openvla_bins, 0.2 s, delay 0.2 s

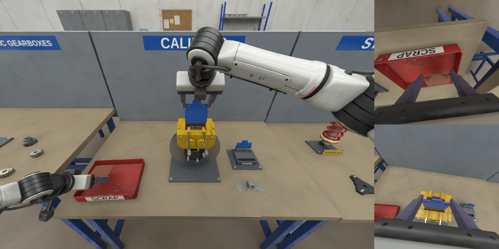R 37 -80 521, 0 26 97, 100 0 0, 84. L -407 246 608, -3 31 95, -100 3 -4, 83. Base. Camera 1367, 0 -82 -57

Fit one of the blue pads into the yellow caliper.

128 138 132 128 128 128 146 125 141 139 130 128 128 146 128 128 128
